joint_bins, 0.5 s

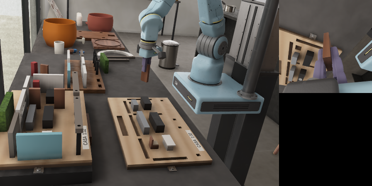R joints -28 19 -10 132 -3 35 58, 401 117 125, 0 -1 -100, -81 -59 1, 10. Torso joints 498. Base. Camera 719 1223 508, -24 -89 -40, -97 22 11

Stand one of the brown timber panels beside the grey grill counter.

116 146 150 92 110 148 94 27 128 128 128 128
